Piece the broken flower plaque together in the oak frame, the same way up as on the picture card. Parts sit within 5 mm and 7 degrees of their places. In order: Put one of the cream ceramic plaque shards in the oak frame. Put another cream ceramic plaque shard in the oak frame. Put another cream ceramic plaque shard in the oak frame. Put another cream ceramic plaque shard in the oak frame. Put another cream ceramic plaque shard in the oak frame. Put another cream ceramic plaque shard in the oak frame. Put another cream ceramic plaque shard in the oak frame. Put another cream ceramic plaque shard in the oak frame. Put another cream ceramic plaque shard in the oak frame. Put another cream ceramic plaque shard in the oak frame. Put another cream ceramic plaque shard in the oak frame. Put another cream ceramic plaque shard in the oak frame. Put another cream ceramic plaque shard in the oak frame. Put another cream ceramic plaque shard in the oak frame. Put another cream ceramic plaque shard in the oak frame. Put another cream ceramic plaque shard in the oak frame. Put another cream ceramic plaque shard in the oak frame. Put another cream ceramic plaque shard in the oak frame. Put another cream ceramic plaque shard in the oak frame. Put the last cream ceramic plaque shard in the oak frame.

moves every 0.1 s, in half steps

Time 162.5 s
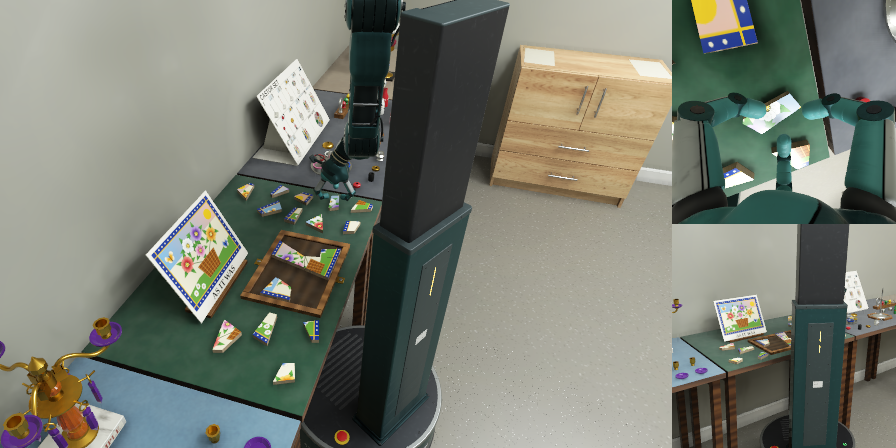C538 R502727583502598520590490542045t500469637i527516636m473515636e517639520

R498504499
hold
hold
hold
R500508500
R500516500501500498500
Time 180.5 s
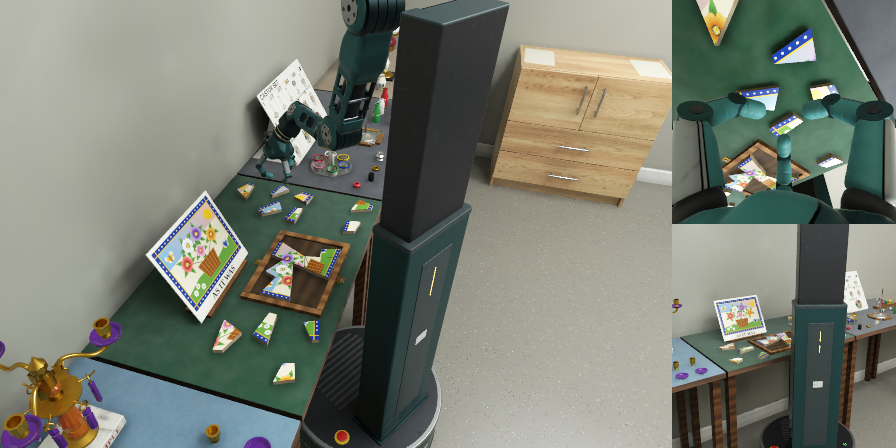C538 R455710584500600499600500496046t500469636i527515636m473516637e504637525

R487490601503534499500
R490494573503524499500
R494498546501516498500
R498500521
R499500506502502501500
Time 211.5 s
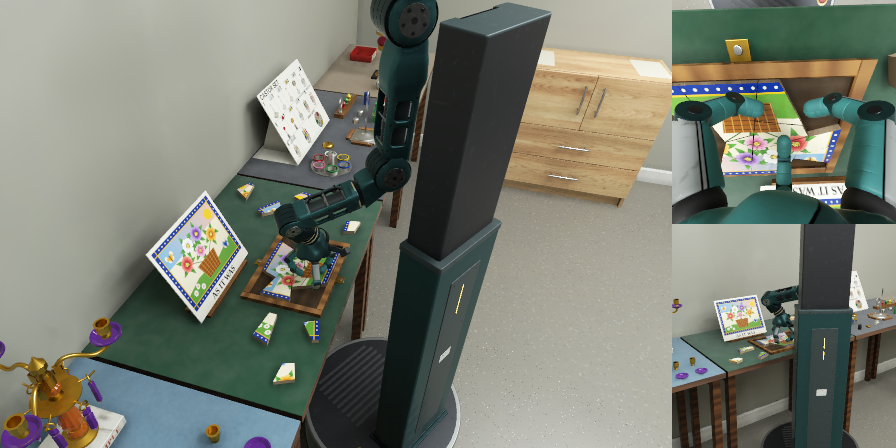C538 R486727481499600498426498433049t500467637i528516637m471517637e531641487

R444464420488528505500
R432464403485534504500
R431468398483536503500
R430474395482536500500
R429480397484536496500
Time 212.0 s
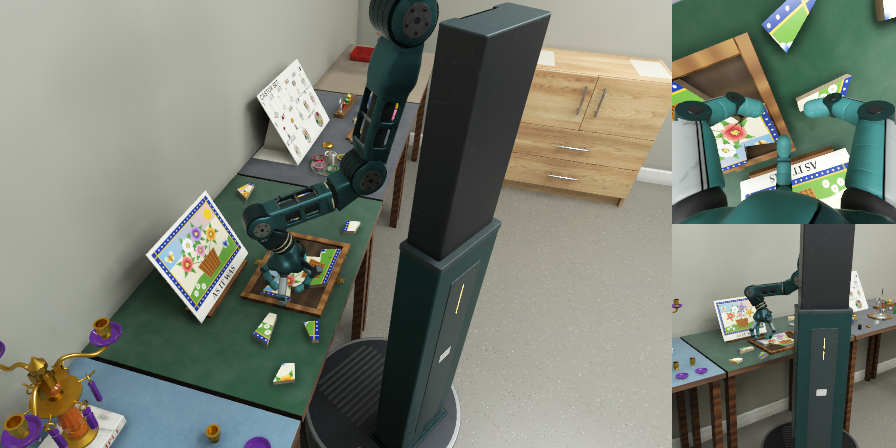C538 R468718455494599485409489460050t500467637i528516637m471517637e516640481

R434488404487532495500
R443494418491528495500
R460498442493520496500
R474500462496514498500
R488502483497506501500
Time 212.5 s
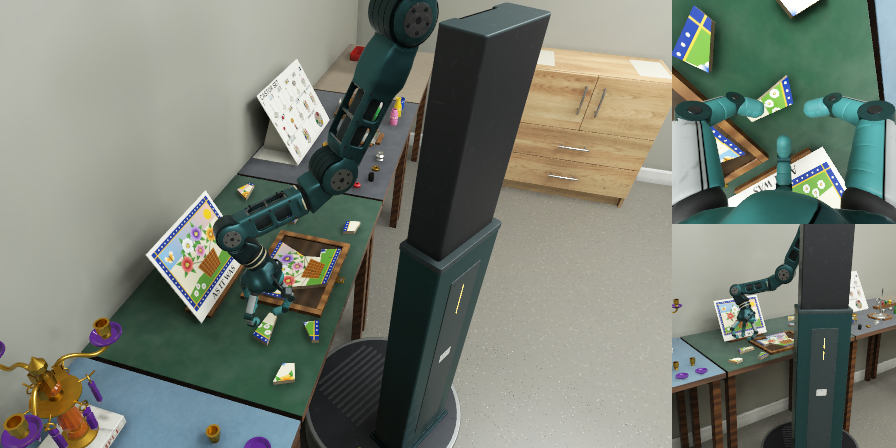C538 R457717438494598481403490479050t500467637i528516638m471517637e499634472

hold
hold
hold
R500510500e500512500
R500526500e500528500
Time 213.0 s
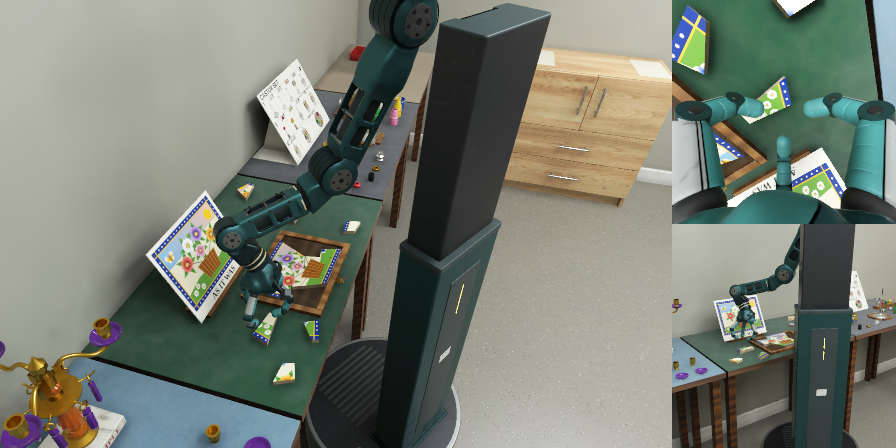C538 R457719438493598481403489479050t500467637i528516638m471517637e499634472

R500540500e500540500
R500542500e500544500
R500536500e500540500
R500520500e500524500
hold
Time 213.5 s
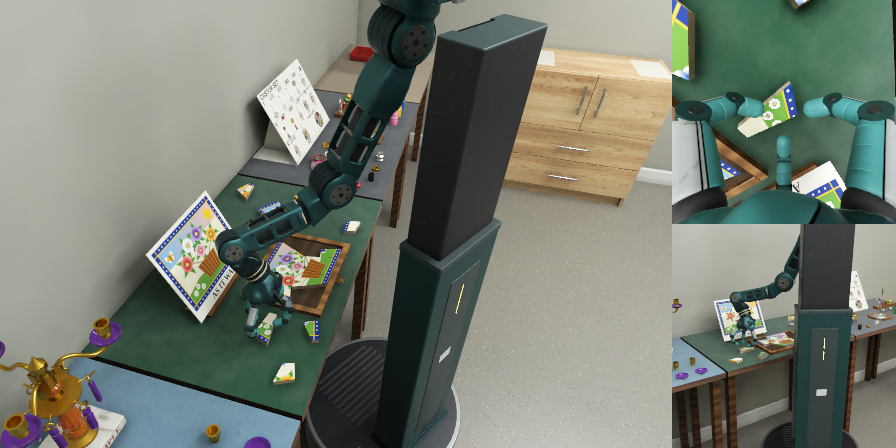C538 R457727438493598481403489479050t500467637i528516638m471517637e499643472

hold
hold
hold
R501510503
R501520503498502499500
R502524501
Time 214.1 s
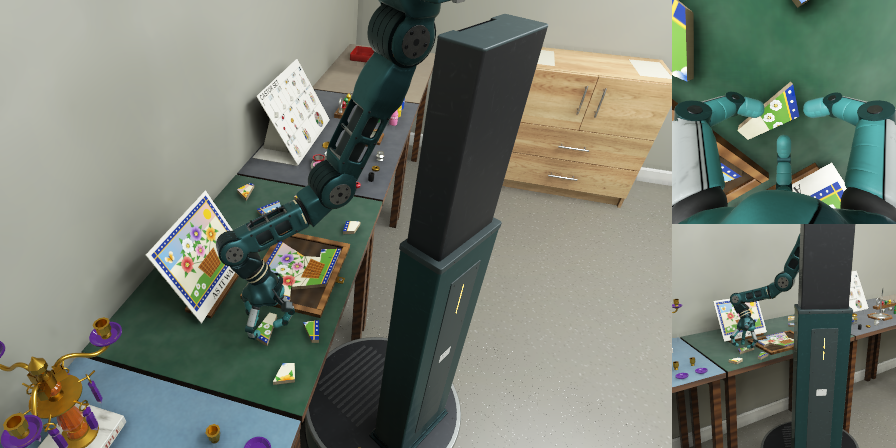C538 R457729439494598480403489480050t500467637i528516638m471517637e498643471

R500522500
R500516500
R500510500
hold
R500502500
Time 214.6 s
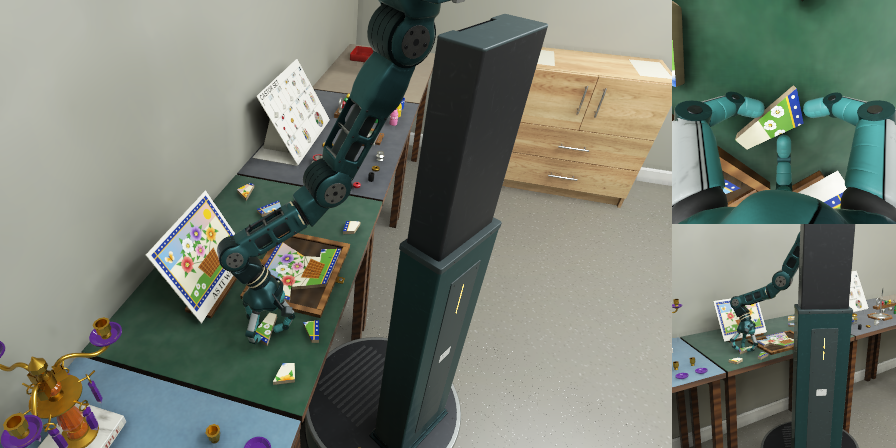C538 R457733438494598480403490480050t500467637i528516638m471517637e496642470

hold
Rt500505499i496498499m505497499
hold
hold
Rt500503500i496498500m504498500
Rt500503499i498499499m501499499
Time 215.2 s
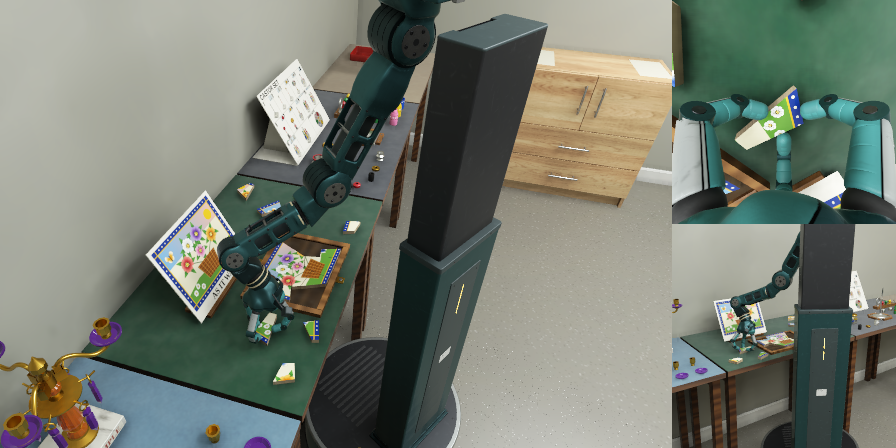C538 R457733438494598480403489480039t500472637i525514637m476514636e496642470

Rt500506498i495497497m505497497
Rt500509496i491495495m509495495
Rt500510495i490494494m512493493
Ri493496496
Rt500510495m513493493
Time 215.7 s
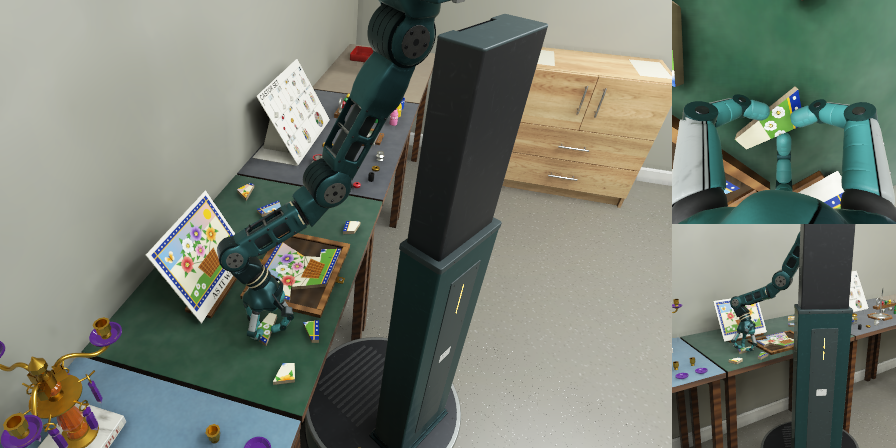C538 R457733438494598480403489480031t500473637i514508631m476514636e496642470

Ri499499500
hold
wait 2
R500480500
R500462500500498500500
R501458503500490500500
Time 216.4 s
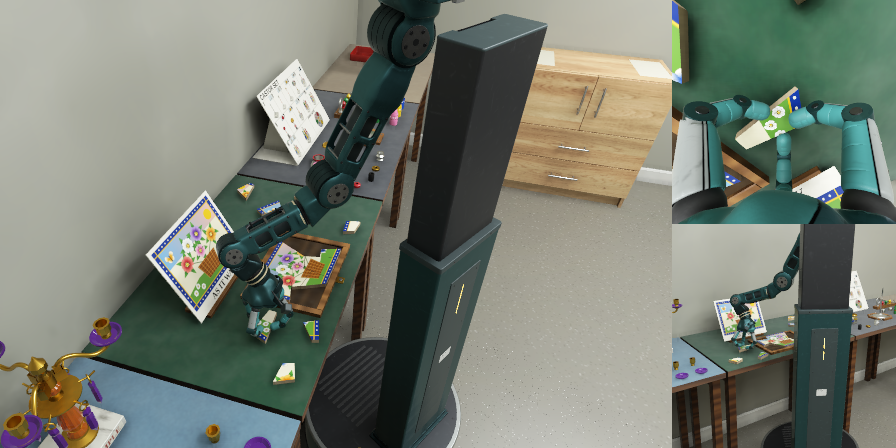C538 R457729438494598480403489480030t500474637i513508631m476514637e498643471

R502468505501480498500
R502478510500460500500
R503488517500442500500
R508494529500430500500
R512494538500426500500
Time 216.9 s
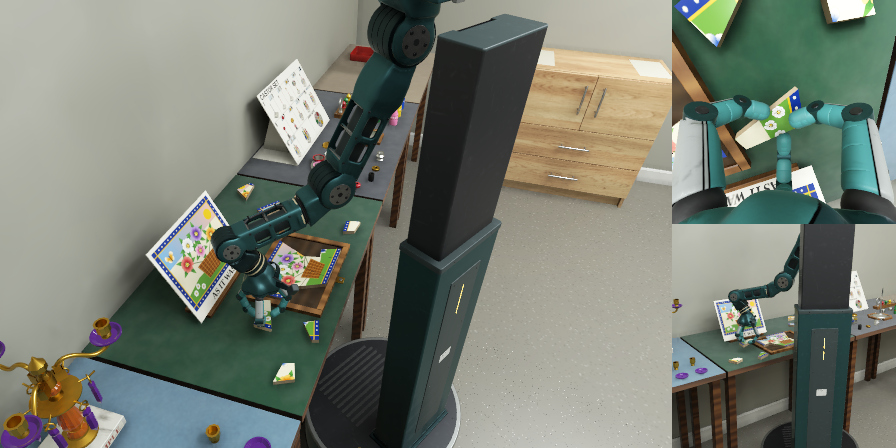C538 R458724442502598479418489444030t500474637i513508631m476514637e498643471

R520496544500426500500
R525498548502426501500
R530500551502426501500
R536500554500424500500
R543502557500426500500t500510494m513494493
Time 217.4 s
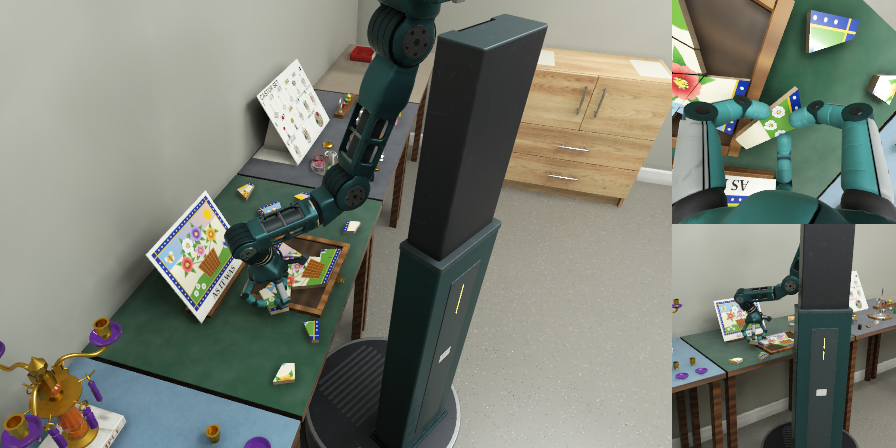C538 R465723455514598484469489406030t500474637i513508631m476514637e508647475

R552502557502426501500m513494493
R561504557502426501500m513494493
R569506555500426500500m513494493
R572508548500432500500m513494493
R568508539500442500500m513494493
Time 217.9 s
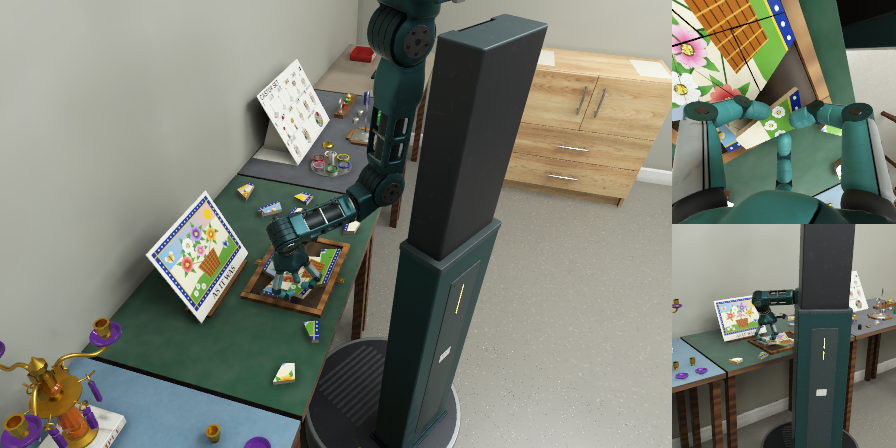C538 R480724469520598496532490406030t500474637i513508631m476514637e530651486

R552506526500458500500m514494493
R535504515500474500500m514494493
R517502506m514494492
Rm514494492
R500500500500500500500m514494492
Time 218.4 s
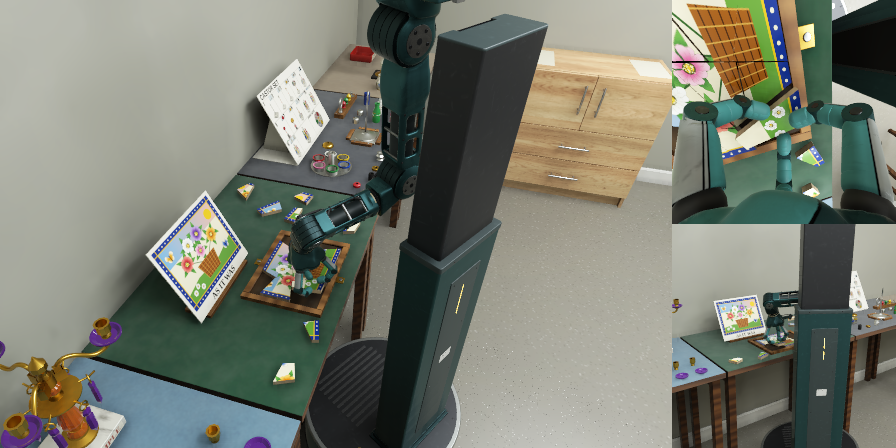C538 R488725473521598501551490415030t500474637i513508631m476514637e540650492

Rm514495492
R500502500m514495492
R500506500501500498500m514495492
R499510497m514495492
R499512497m514495492
R498514499m514495492
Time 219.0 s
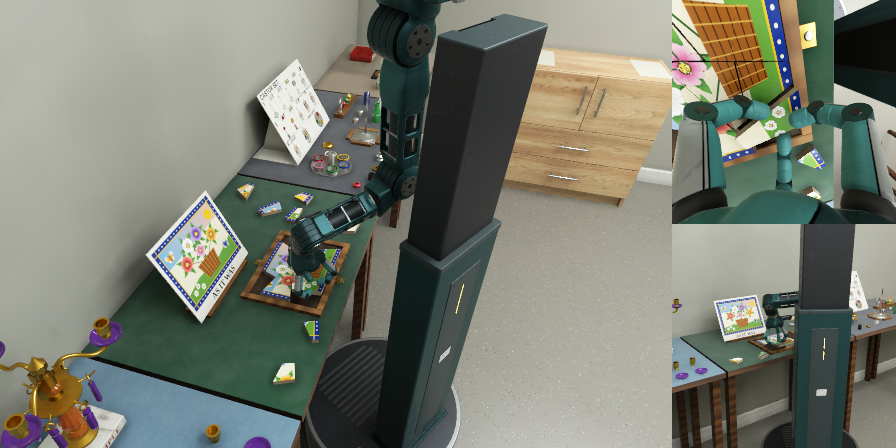C538 R488727473521598501551490415030t500474637i513508631m476514637e538650491

R499512502m514495492
R498508504m514495492
R498504504m514495492
R498504504m514495492
Rm514495492
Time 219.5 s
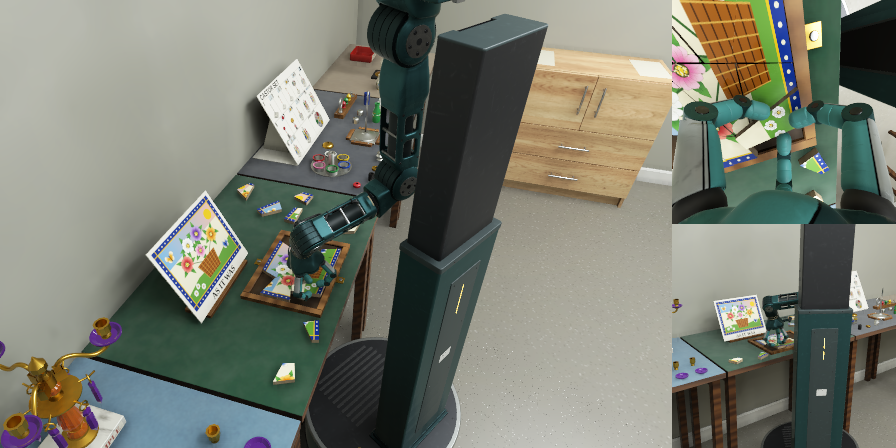C538 R488730474521598501552490415030t500474637i513508631m476514637e538650491

Rt500507495m511496494
R500500500t500503498m504499498
Rt500499500m499500500
Rt500498500i501501500m499501500
Rt500497500i502501500m498501500
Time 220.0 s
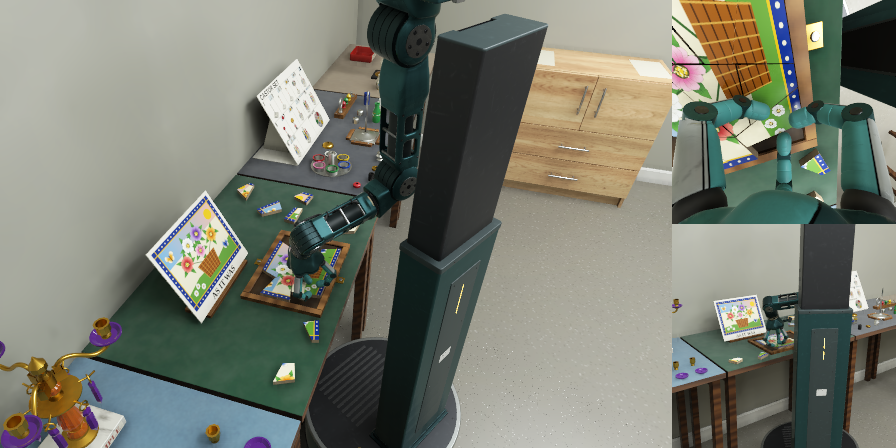C538 R488730474521598501551490415031t500473637i513508631m475514637e538650491

Rt500495500i509505502m496503501
Rt500497500i510506504m498501500
Ri509505504m500500499
Ri506503503
Rt500501499i503502502
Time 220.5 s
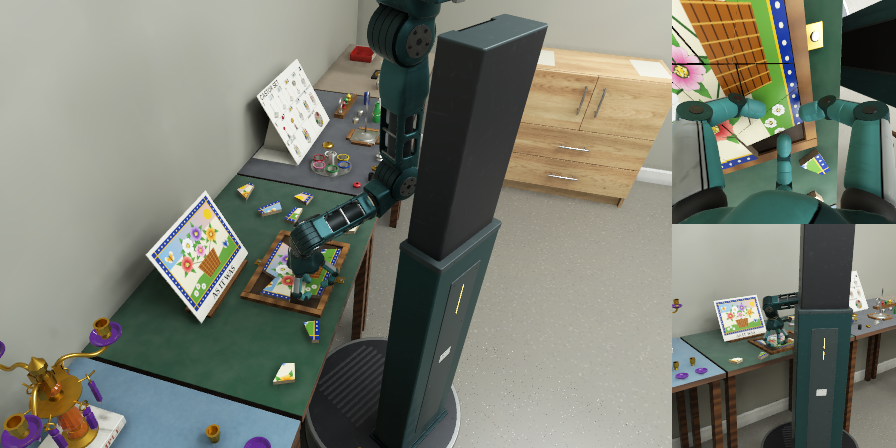C538 R488730474521598501551490415043t500469637i524514635m473515637e538650491

hold
Ri501501501
hold
Rt500498500i502501500m499501500
R500494500i502501500
R499490497
R496486485500498500500
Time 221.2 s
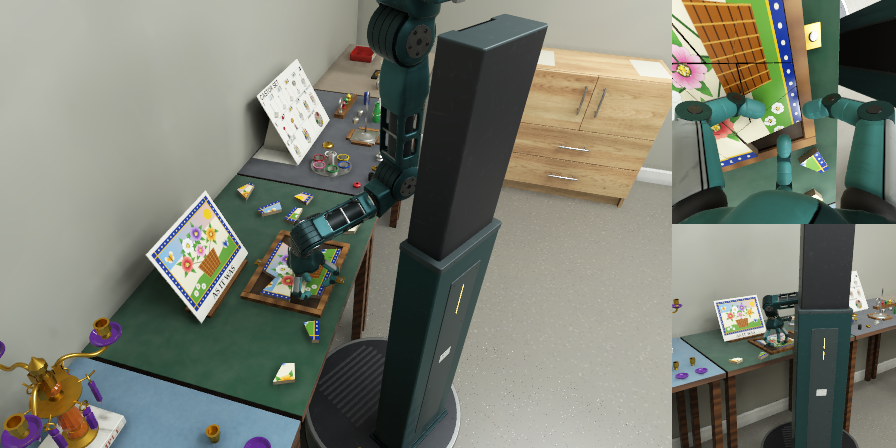C538 R488728474521598501551490415047t500468636i527516636m472516636e538650491

R493486465499494502500
R487486433499486506500
R481488405499480511500
R475490385498478513500
R476494378496478512500
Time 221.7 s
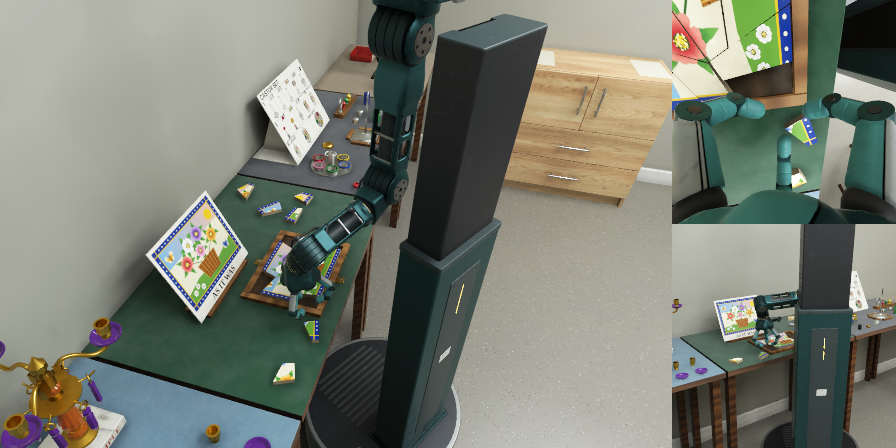C538 R483725452513599503564494423047t500468636i527516636m472516636e531651486

R474496377496476512500
R475500380496476512500
R475506380495478511500
R477510381495478509500
R477510390495478509500
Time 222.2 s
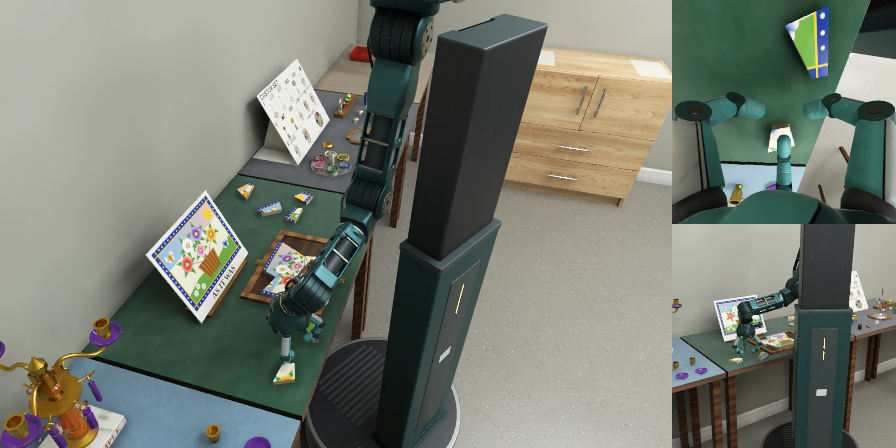C538 R477727422503600502579499438047t500468636i527516636m472516636e519648466

R480512407496482507500
R486512435496488504500
R492508462496492503500
R498504486
hold
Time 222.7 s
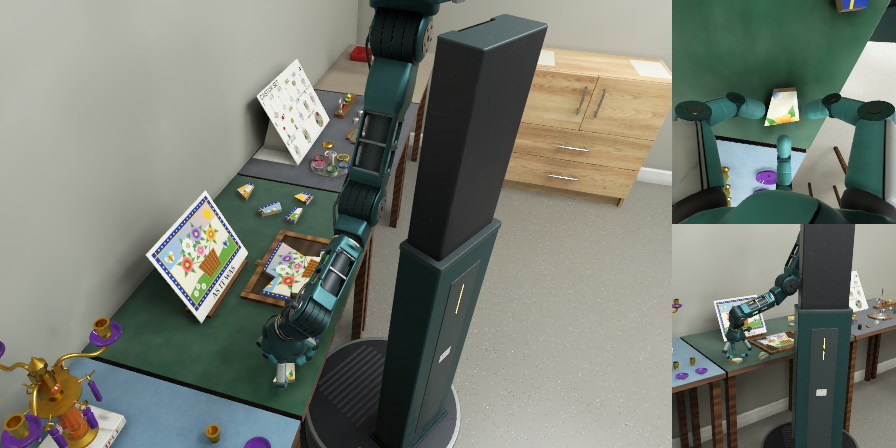C538 R474729409500600500584500445047t500468636i527516636m472516636e515642453

R500500500
hold
hold
R499508502
R499516502
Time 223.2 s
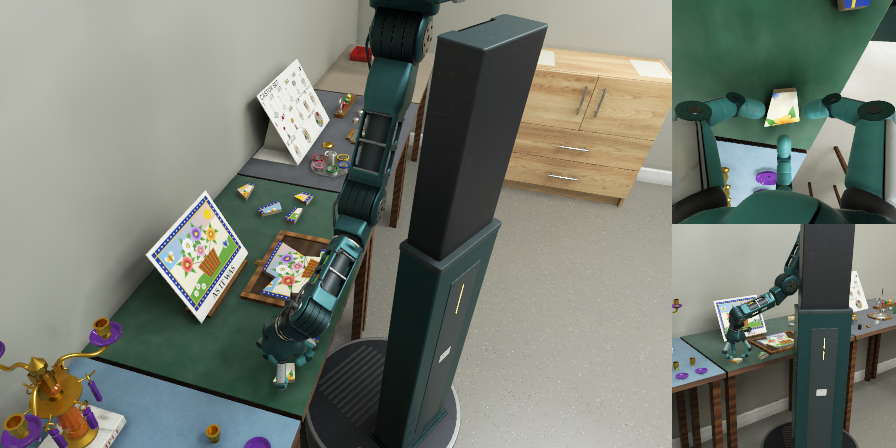C538 R474730409500600500583500445047t500468636i527516636m472516636e515642453

R499520502
R500518500
R500512500
R500508500
R500504500
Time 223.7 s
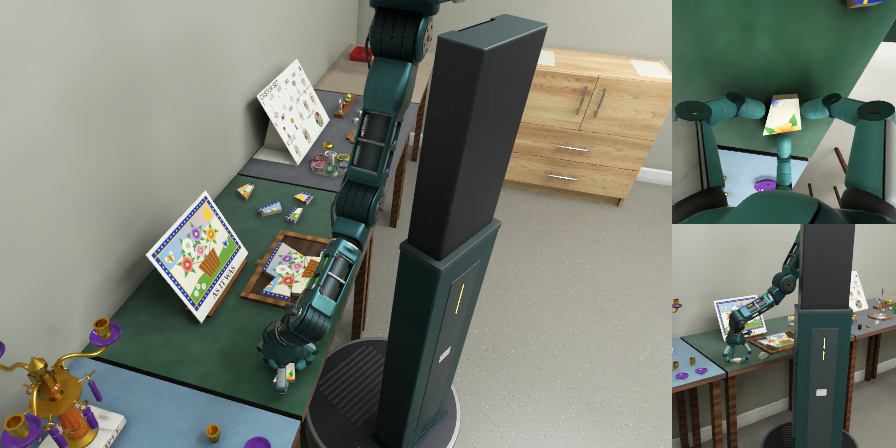C538 R474733409500600500583500445047t500468636i527516636m472516636e513641450

hold
hold
Rt500502500i498499500m502499500
Rt500505500i496498500m504498500
hold
Rt500504500i496498500m504498500
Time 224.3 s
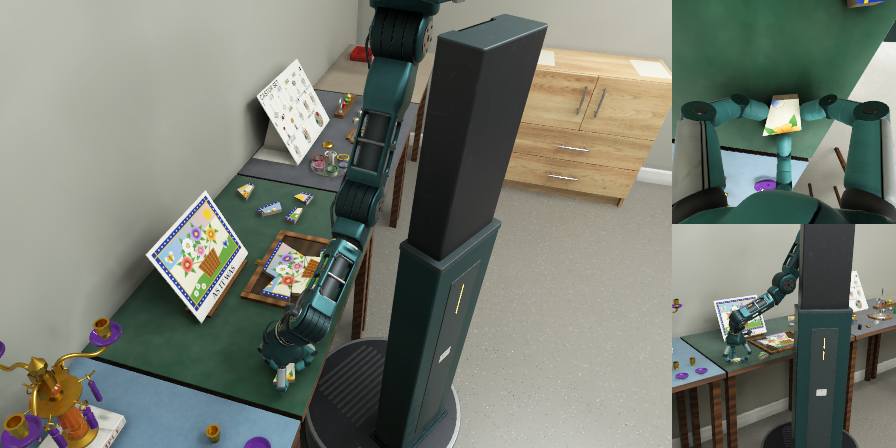C538 R474733409500600500583500445040t500472636i525514636m475514636e513640450

Rt500501499i499499499m502499499
Rt500504498i495497497m505497497
Rt500507497i491495495m509495495
Rt500508496i489494494m510494494
Rt500507497i491495495m509495495
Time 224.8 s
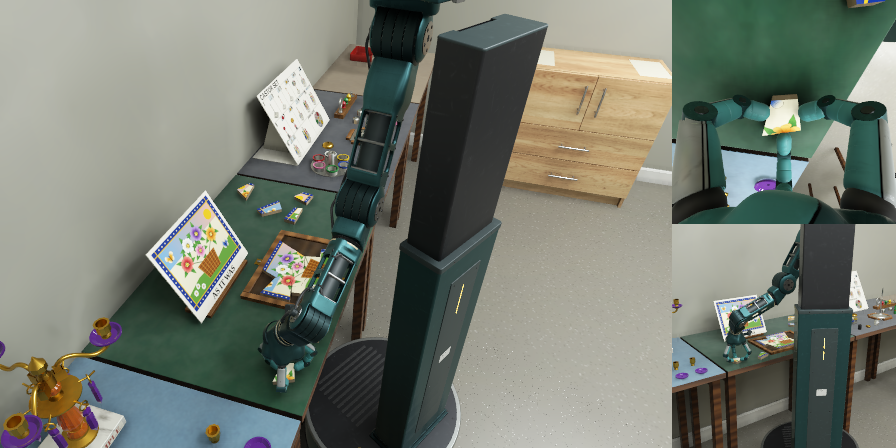C538 R474733409500600500583500445036t500474636i523513636m477513635e513640450

Rt500506498i493496497m507496497
hold
Ri493496496
hold
hold
R500482500
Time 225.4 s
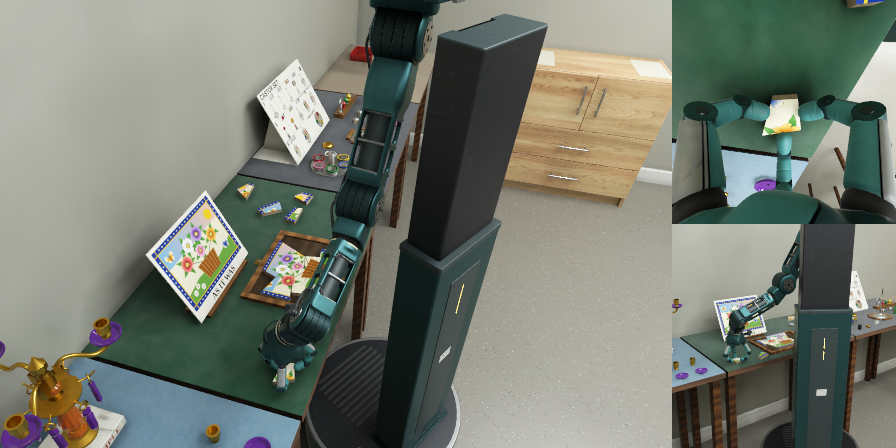C538 R474733409500600500584500445036t500474636i523513636m478513636e513640450

R501462503500502500500
R501456516500508500500
R504464540500518500500t500506496i492495496m507496496
R508476578500536500500t500507496i491495495m508495495
R510484613500552500500t500508495i490494494m510495494
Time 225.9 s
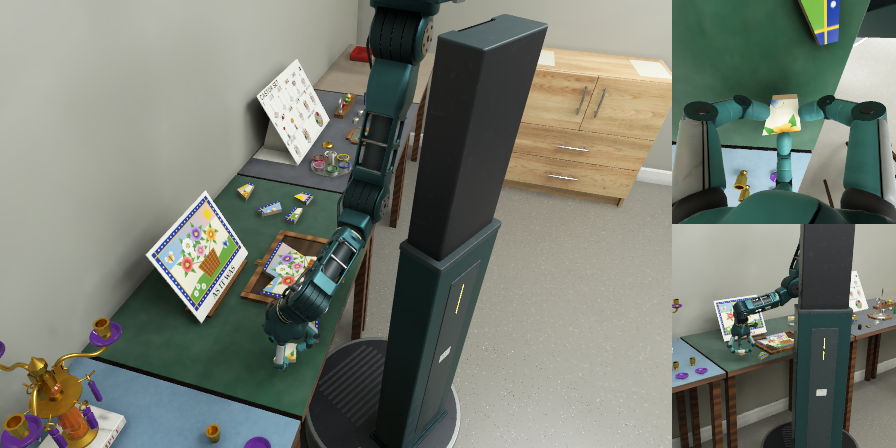C538 R475724420500600500572500431036t500474637i523513636m478513636e517646461

R513490634500564500500i489494494
R515492640500566500500
R515494640501568498500
R513496639501566498500
R513498639502566501500
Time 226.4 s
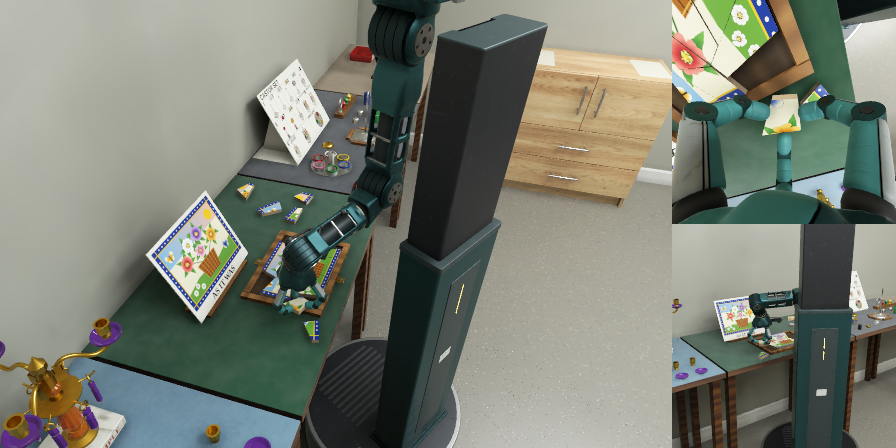C538 R479723456500600499522499402036t500474637i523513636m478513636e527651482

R513502639502566501500
R512504640503568499500
R512506640503568499500
R512508640502566501500
R513510639502564501500
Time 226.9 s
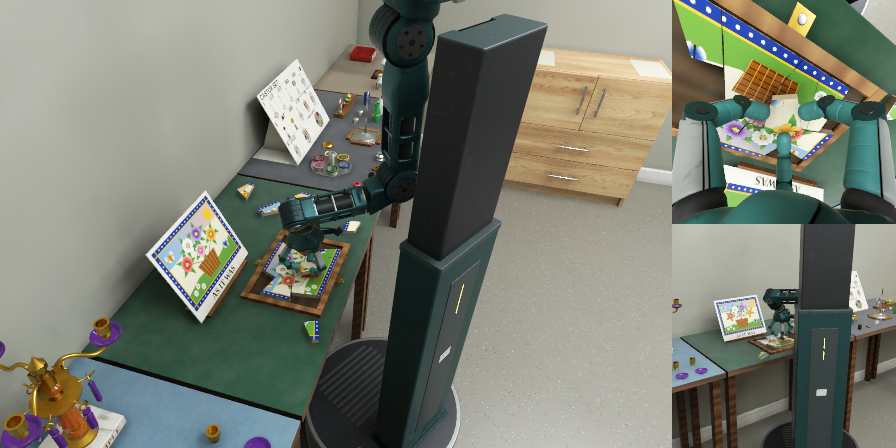C538 R482724488500600499468499405036t500474637i523513636m478513636e538650488

R510510626503560499500
R509512610504552500500
R504512581504536500500
R502508550503522499500
R499504524503510499500
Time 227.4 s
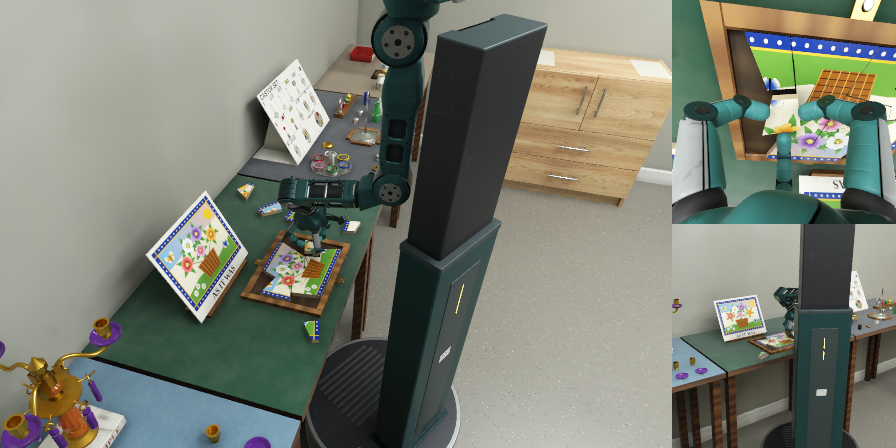C538 R484726512500600499433500425036t500474637i523513636m478513636e535651486

Rt500506496i493496496m506497497
R497500501502500501500m506497497
hold
hold
R497504501
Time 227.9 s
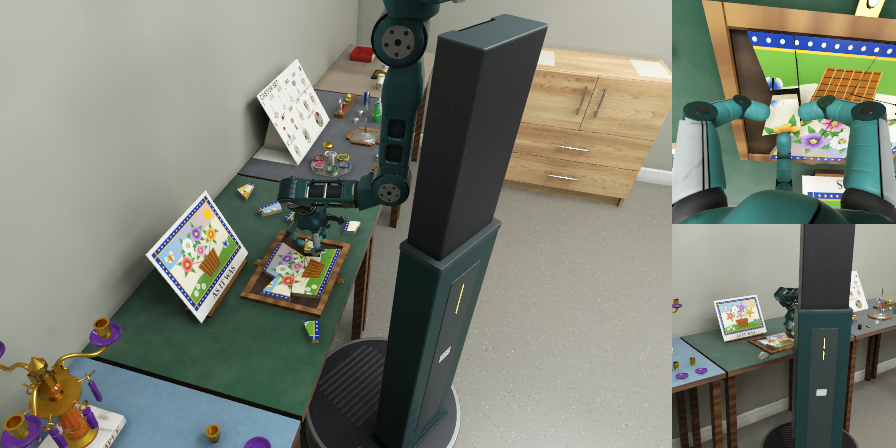C538 R484726513500600500433500426036t500474636i523513636m478513636e534651486

R496508500
R498512499
R499514497
R502514496500498500500
R503510495
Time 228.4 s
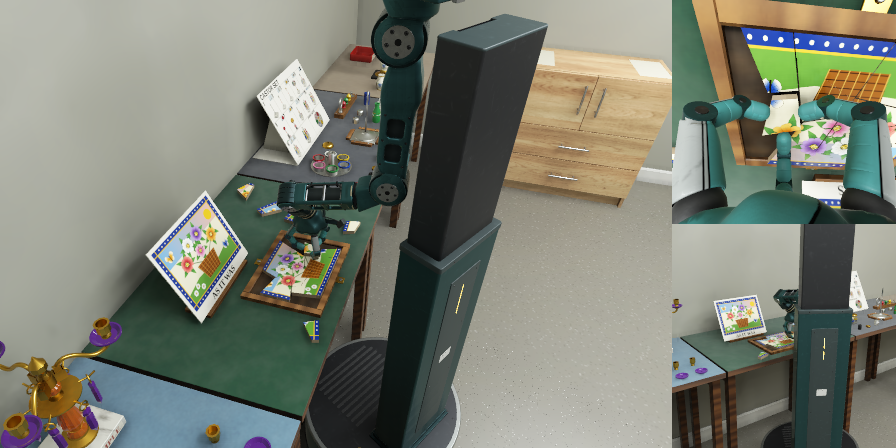C538 R484729512500600500433500426036t500474636i523513636m478513636e533651486

R504506496
R502504496
R501504498500498500500
Rt500505497i495497497m505498498
Rt500502499i498499499m502499499
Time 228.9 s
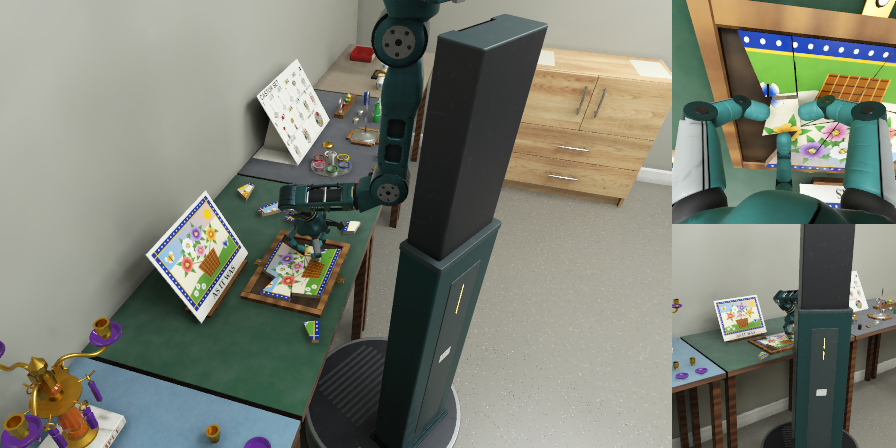C538 R484731512500600500434500425036t500474636i523513636m478513636e533651486

Rt500499500i501500500m499500500
Rt500498500i501501500m499501500
Ri502501500m498501500
Rt500498500m498501500
hold
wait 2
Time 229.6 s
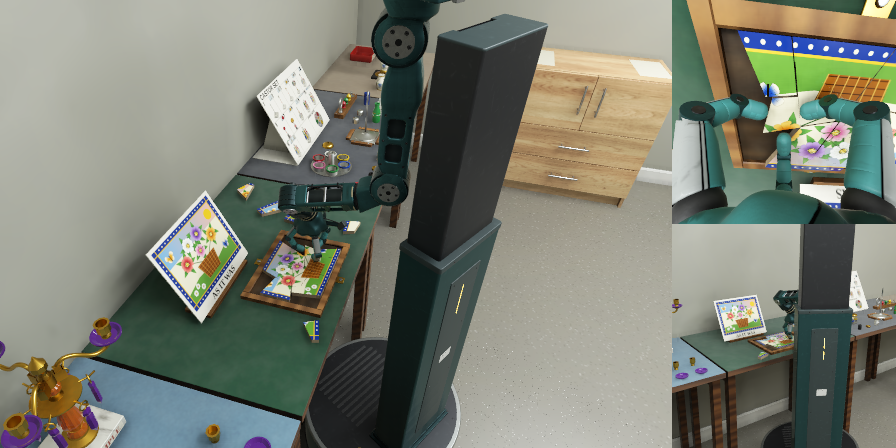C538 R484731512500600500434500425041t500471636i525514636m476514636e533651486

R500492500t500497500i503502500m496502500
R501484503500502500500t500498500i502501500m498501500
R510480512498508499500t500494504i506503505m494504505
R525480526496516498500t500495505
R548482551492530498500
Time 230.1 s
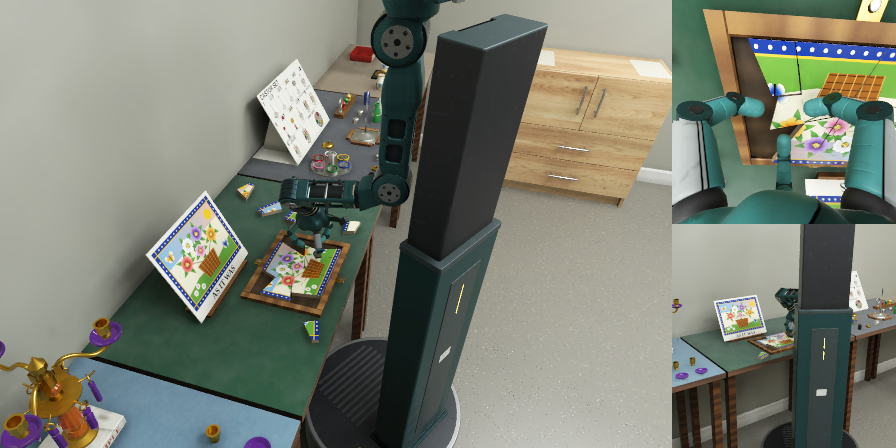C538 R486727514501600499430500428052t500466639i530517640m470517640e535651485

R570486575487544498500
R585492590483552498500
R586498592482554500500
R580504585484550501500
R570506575487544500500
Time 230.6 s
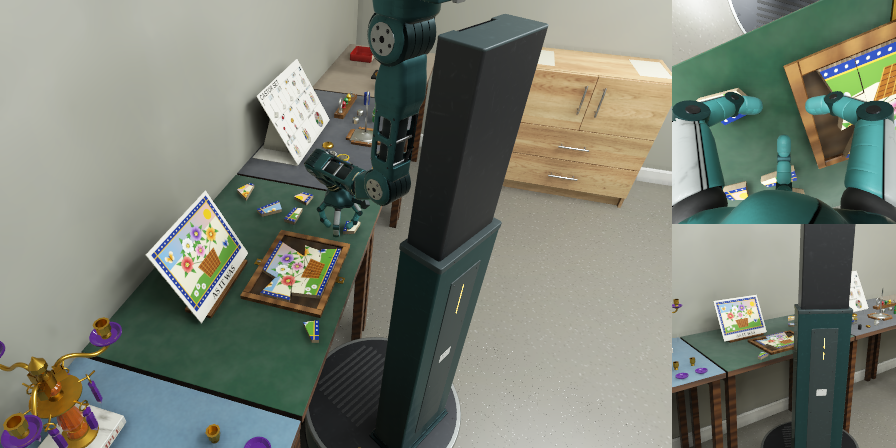C538 R506725534497599484407491464055t500464641i531518641m469518641e531651487

R552508553491532500500
R532506534496520500500
R514504516498508499500
hold
R500500500
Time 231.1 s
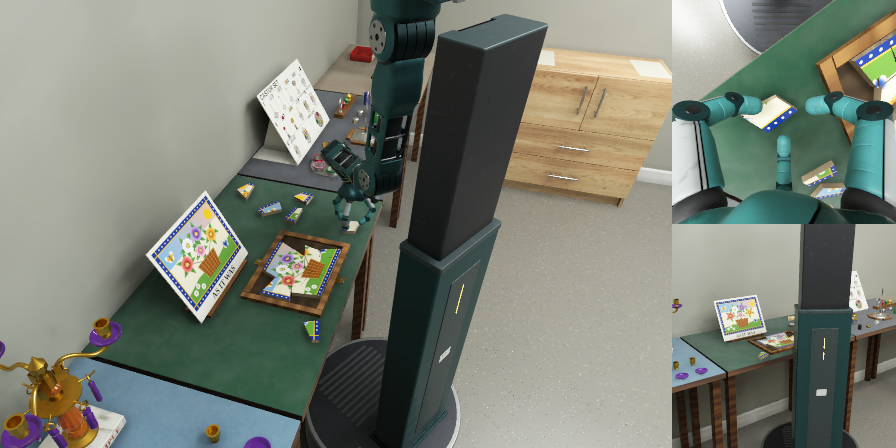C538 R513727542493598480403489480055t500464641i531518641m469518641e528650493

hold
R500502500
R500508500
R500516500
R500524500
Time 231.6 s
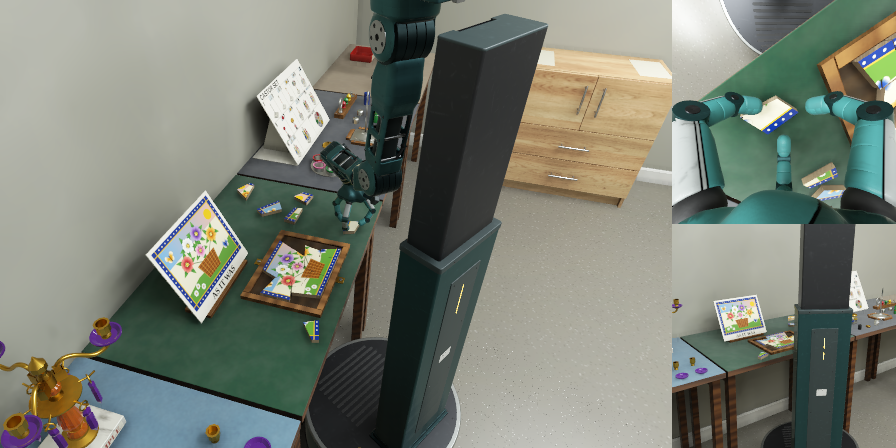C538 R513728542494598480403490480055t500464641i531518641m469518641e527650493

R499528502
R500522500
R500512500
hold
hold
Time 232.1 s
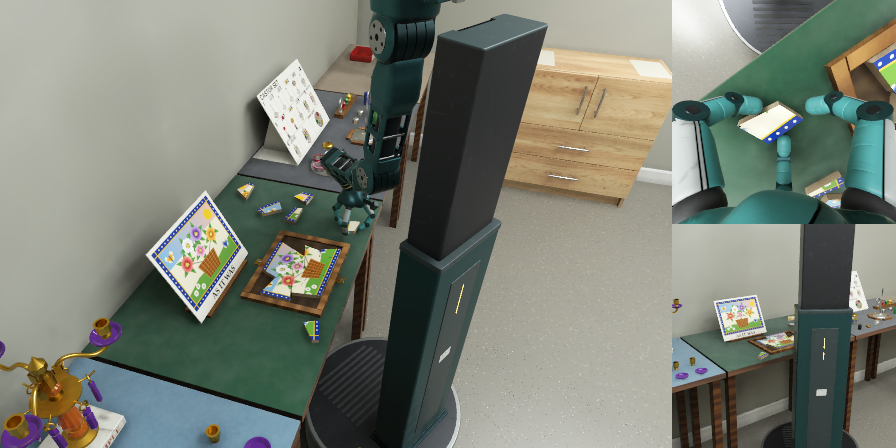C538 R513733542494598480403490480055t500464641i531518641m469518641e527650495

R500500500t500502497i498499496m503498496
Rt500506495i496498495m504497495
Ri496498496m504498496
Rt500503498i496498499m504498499
Ri497498500
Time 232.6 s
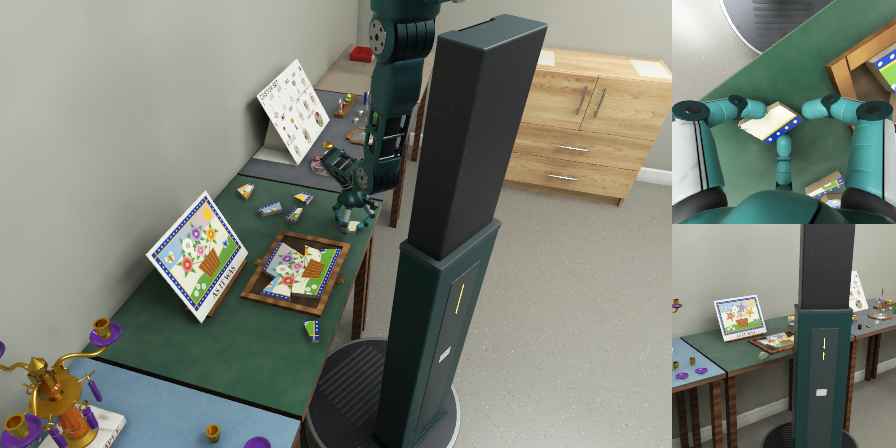C538 R513733542494598480403490480044t500470637i526515637m473515637e527650495

Rm501500500
Rt500500502i496498498m504498498
Rt500504499i493496495m508495495
Rt500507498i490494493m512493493
Rt500508497i492495495
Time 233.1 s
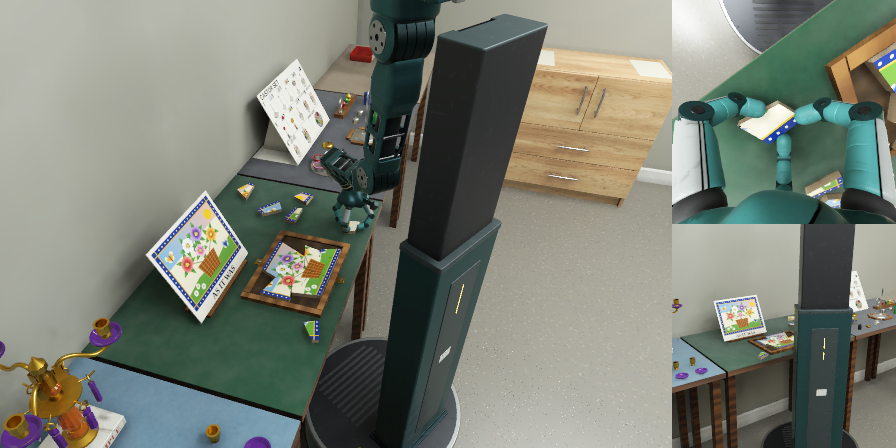C538 R513733542494598480403490480037t500469638i517510631m474515636e527650495

Rt500511493i493496497m514492493
Ri496498500
hold
hold
R500480500
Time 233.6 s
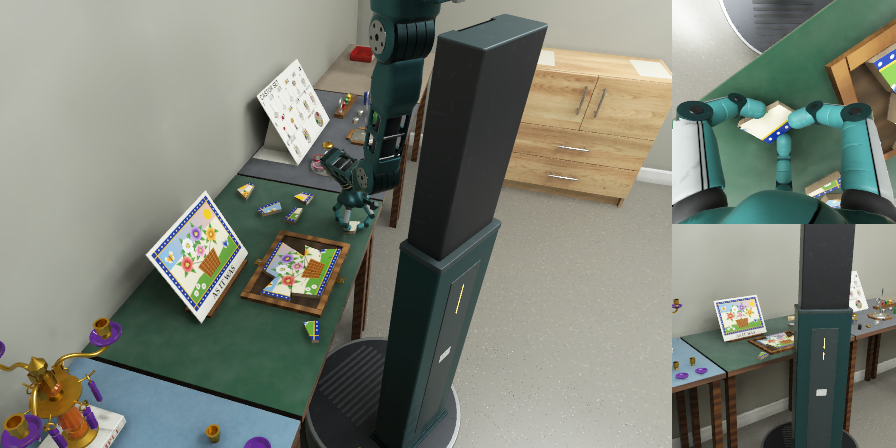C538 R513732542494598480403490480034t500469637i512507631m474515637e527650495

R498460499500502500500
R494456495502510501500
R487466491505522503500
R474476485508542506500
R463482477511560510500
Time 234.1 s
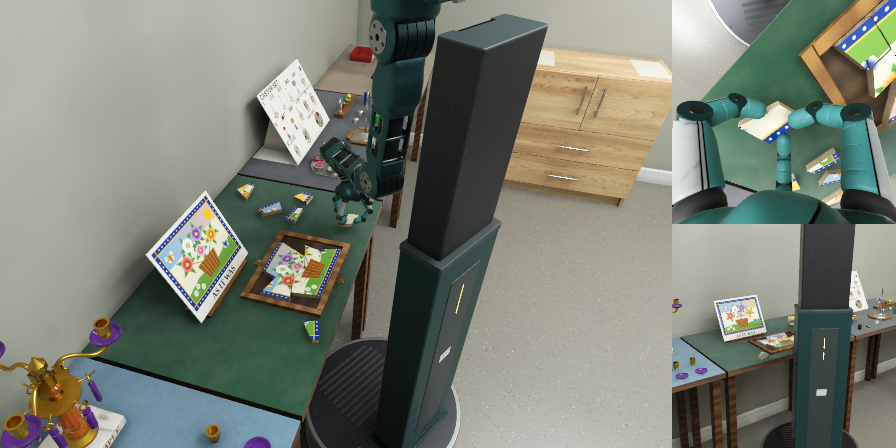C538 R509724540487598487401487501033t500469637i512507631m474515637e528651491

R454486470511570514500
R453488469512572517500
R454490468506574519500
R453494469499576520500
R452498471493576519500
